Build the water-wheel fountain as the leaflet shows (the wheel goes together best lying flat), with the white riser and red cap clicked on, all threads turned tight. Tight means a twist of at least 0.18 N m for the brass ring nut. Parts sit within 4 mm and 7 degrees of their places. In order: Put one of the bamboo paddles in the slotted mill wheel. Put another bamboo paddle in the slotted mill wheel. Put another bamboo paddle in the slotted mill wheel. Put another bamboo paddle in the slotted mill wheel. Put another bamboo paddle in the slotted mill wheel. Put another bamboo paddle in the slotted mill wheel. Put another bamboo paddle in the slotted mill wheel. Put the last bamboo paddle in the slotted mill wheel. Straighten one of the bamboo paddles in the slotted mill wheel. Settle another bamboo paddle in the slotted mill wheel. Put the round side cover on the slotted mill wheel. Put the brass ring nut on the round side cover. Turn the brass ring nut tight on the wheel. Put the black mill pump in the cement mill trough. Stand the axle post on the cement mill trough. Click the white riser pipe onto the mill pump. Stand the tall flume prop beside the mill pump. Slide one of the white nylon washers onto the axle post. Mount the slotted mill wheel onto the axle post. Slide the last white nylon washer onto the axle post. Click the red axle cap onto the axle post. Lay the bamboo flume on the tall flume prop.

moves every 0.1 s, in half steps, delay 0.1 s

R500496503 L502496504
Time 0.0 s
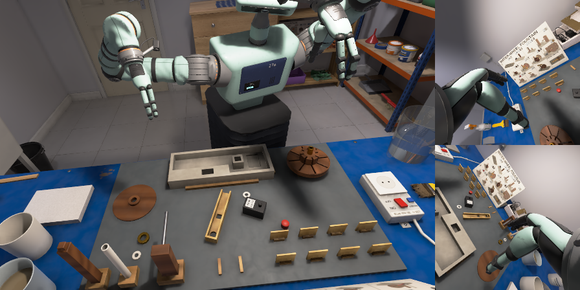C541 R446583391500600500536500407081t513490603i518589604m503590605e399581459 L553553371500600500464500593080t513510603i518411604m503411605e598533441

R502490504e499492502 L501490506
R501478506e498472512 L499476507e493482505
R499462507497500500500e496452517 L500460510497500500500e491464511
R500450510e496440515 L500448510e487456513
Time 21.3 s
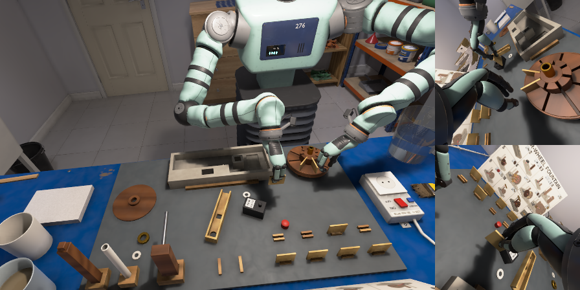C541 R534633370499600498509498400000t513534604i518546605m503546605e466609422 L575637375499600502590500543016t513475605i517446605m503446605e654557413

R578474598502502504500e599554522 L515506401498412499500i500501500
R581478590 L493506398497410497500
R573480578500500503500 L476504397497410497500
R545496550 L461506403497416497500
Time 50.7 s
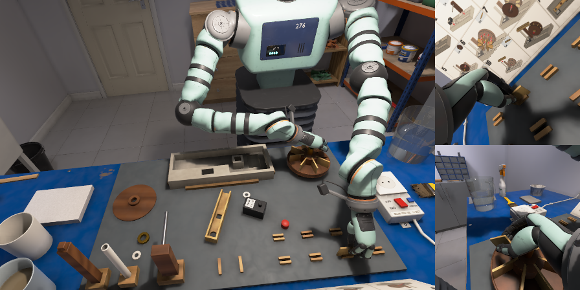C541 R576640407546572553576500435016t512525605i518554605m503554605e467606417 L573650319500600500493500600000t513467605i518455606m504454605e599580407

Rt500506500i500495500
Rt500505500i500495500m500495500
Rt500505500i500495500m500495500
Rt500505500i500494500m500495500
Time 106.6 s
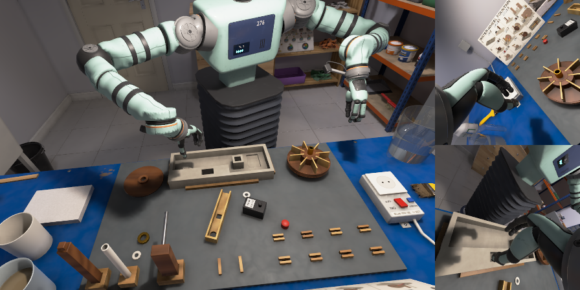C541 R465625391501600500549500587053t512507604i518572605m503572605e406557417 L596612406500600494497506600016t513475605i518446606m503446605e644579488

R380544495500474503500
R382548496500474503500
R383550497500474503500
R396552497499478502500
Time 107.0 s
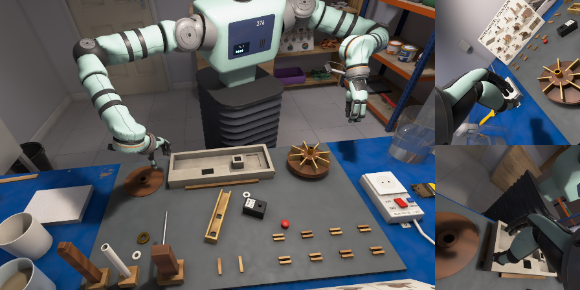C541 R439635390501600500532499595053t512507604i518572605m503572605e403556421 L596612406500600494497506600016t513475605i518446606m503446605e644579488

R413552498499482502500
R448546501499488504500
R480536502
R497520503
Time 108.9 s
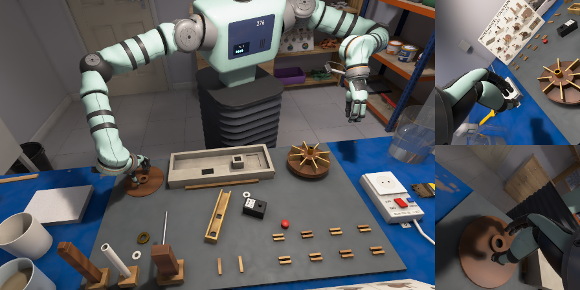C541 R421652390500600500519500598053t512507604i518572605m503572605e403566422 L596612406500600494497506600016t513475605i518446606m503446605e644579488

R500512503
hold
hold
Rt500501500
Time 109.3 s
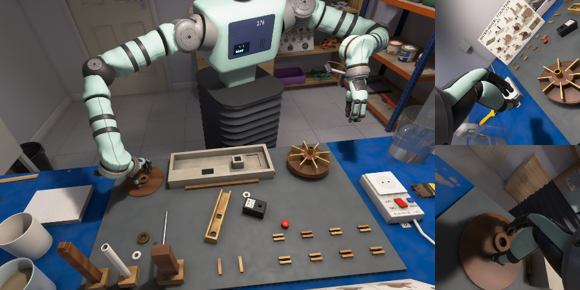C541 R421655390501600500519500598053t513506604i518572605m503571605e403569422 L596612406500600494497506600016t513475605i518446606m503446605e644579488

Rt500504500i500497500m500497500
Rt500506500i500495500m500495500
hold
Ri500495500m500495500
Rt500505500i500495500m500495500
Rt500505500i500495500
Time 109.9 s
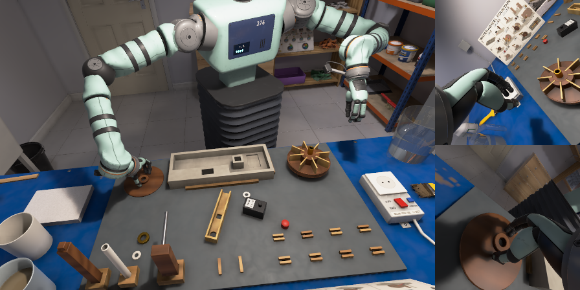C541 R421655390501600500519500598047t513509604i518569605m503567605e403569422 L596612406500600494497506600016t513475605i518446606m503446605e644579488

Rt500505500i500495500m500496500
Rt500505500i500495500m500496500
Rt500505500i500495500m500496500
Rt500505500i500495500m500496500
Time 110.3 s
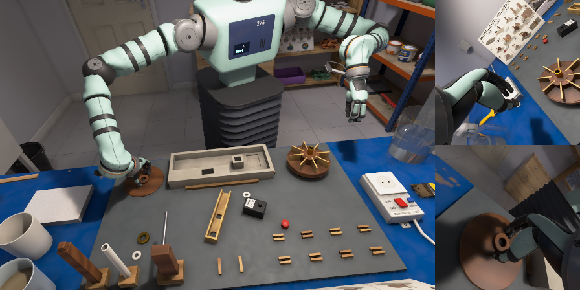C541 R421655390501600500519500598042t513511604i518568605m503562605e403569422 L596612406500600494497506600016t513475605i518446606m503446605e644579488

Rt500505500i501500500m500496500
Rt500505500m500496500
Rt500505500m500501500
Rt500506500m500501500
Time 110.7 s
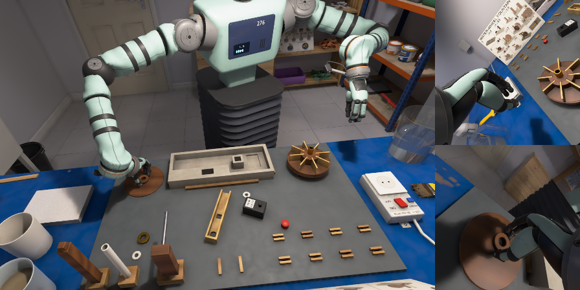C541 R421655390501600500519500598037t513513605i518568605m503559605e403569422 L596612406500600494497506600016t513475605i518446606m503446605e644579488

hold
Rt500506500i499500500
Rt500507500
hold
Rt500507499
Rt500508499
hold
Rt501509498i500495500m500497499
Rt501517496i500490499m500495498
Rt502523494i500486498m500493498
Ri500488498
Rt502522494m501491498
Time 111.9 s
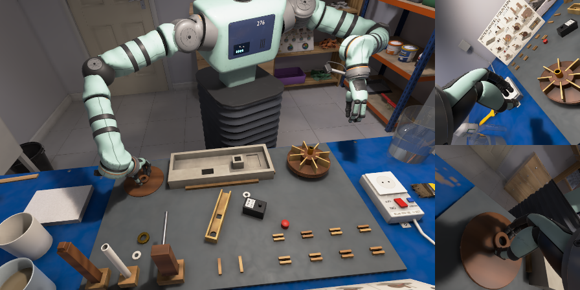C541 R421655390501600500519500598030t513518604i517562605m503559605e403568422 L596612406500600494497506600016t513475605i518446606m503446605e644579488

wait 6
R499500504
R499486504
R502466504
R512438505500506500500t500515497i500496500m500492498
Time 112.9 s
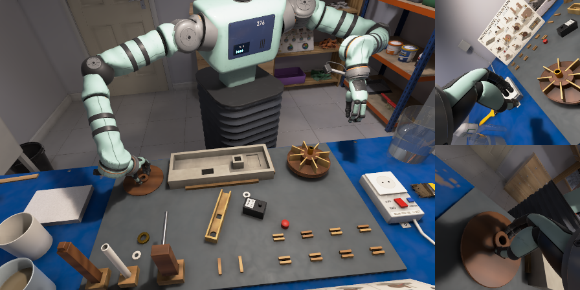C541 R421653390501600500519500598029t513519604i518562605m504559606e403568422 L596612406500600495497505600016t513475605i518446606m503446605e644579488

R525418505500510500500t500515496i500495499m500492497
R557420506500514500500t500517496i500493499m500491497
R587434507500518500500t500519494i500491498m500490496
R607458508501520498500t500520494
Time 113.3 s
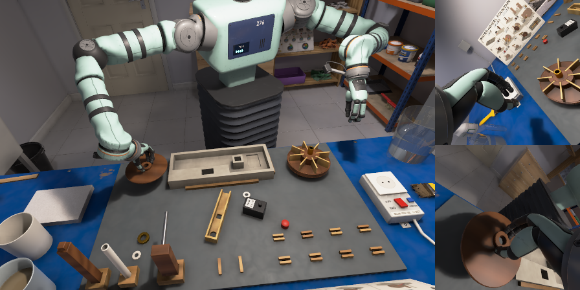C541 R430638390500600499527501596029t514519604i518563605m503559606e402556423 L596612406500600494497506600016t513475605i518446606m503446605e644579488

R619478507501518498500
R621486507501518498500
R623488508501518498500e526538465
R625488509501518498500
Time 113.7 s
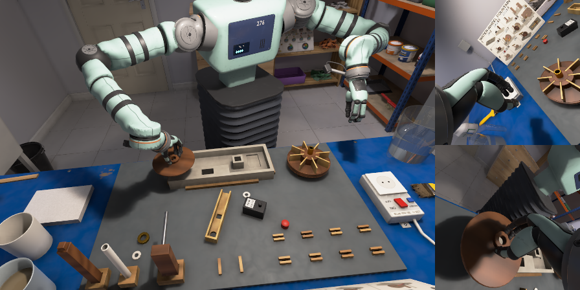C541 R456634392500600500540500592029t513519604i518563605m503559605e405559419 L596612406500600495497505600016t513475605i518446606m503446605e644579488

R625486509500518497500
R625488509498518499500
R626488508498518499500
R626486508500518497500
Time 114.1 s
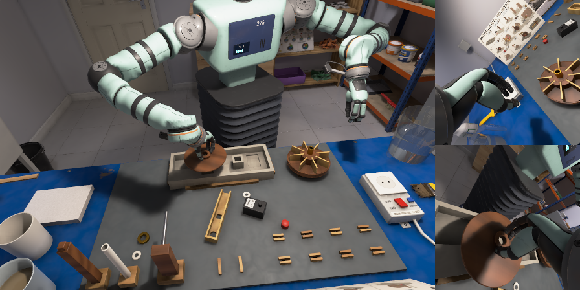C541 R479632393499600500550501587029t513519604i518563605m503559605e413568410 L596612406500600495497505600016t513475605i518446606m503446605e644579488

R625486509500518497500
R625488509500518497500
R625488509500520497500
R623486511498520499500
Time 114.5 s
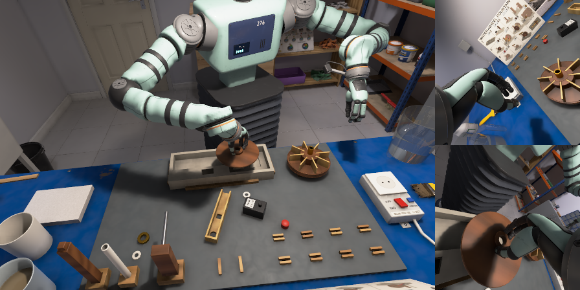C541 R510630394500600500562500578029t513520604i518563605m503559605e428577400 L596612406500600495497505600016t513475605i518446606m503446605e644579488

R623486511498518499500
R623488508500518497500
R623488508500518497500
R623486508498518499500
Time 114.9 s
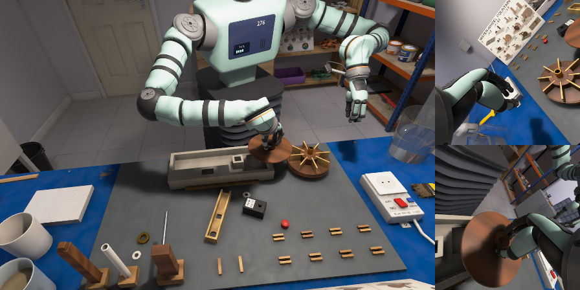C541 R537628396499600501573500569029t513520604i518563605m503559605e448582393 L596612406500600494497506600016t513475605i518446606m503446605e644579488

R622486510498518499500
R619486510498518499500
R606490510497516497500
R565502507
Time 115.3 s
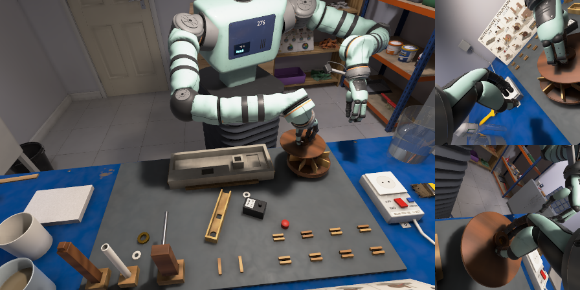C541 R560626397499600501580501560029t513520604i518563605m503559605e471583391 L597612406500600494497506600016t513475605i518446606m503446605e644579488

R523510503500504497500
R503510503t499520494i499491498m501489496
R499506502t498513497i499495499m501491497
R499502502498500499500
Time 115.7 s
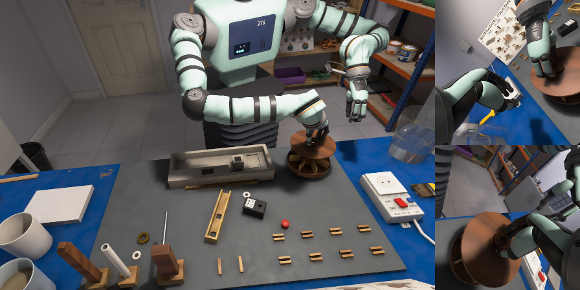C541 R569629398500600501583500556029t513519604i518563605m503559605e479584392 L597612406500600494497506600016t513475605i518446606m503446605e644579488

R499500502
hold
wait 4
R496496502
hold
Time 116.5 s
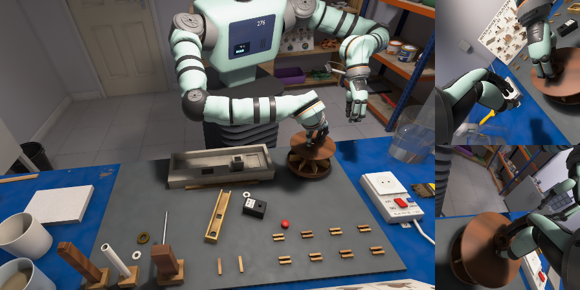C541 R569629398500600500583500556030t512519605i517563605m503559605e479584392 L597612406500600494497506600016t513475605i518446606m503446605e644579488

hold
R497498500
hold
hold
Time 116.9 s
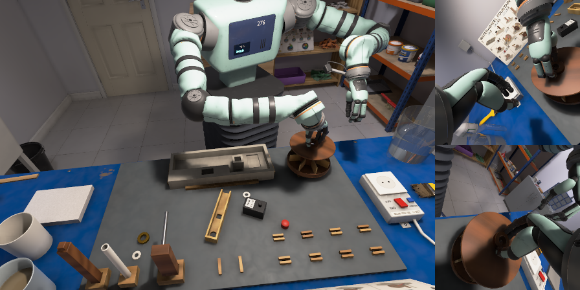C541 R568629398500600500583500557030t512519605i517563605m503559605e479584392 L597612406500600494497506600016t513475605i518446606m503446605e644579488

R497504500498500499500t500515497
R496512499497500500500
R497514500
R499512502
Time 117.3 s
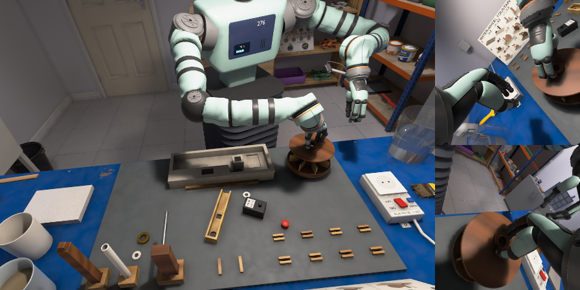C541 R568632397500600499583501556030t512519605i517563605m503559605e478585393 L597612406500600494497506600016t513475605i518446606m503446605e644579488

R497506503t501517496i500494500
Rt501519495i500493499m501490496
Rt501521494i499491498m501489496
hold
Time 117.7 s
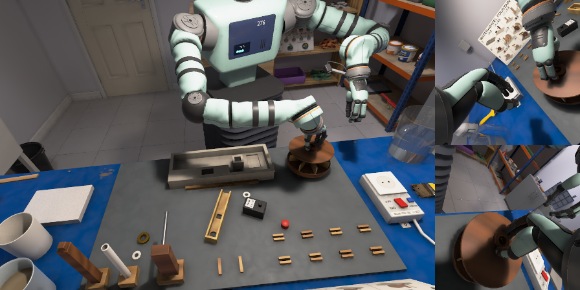C541 R568633398500600499583501556029t512519605i518563605m504559605e478586393 L597612406500600494497506600016t513475605i518446606m503446605e644579488

R497498500
R497506500
R499516502
R499520502
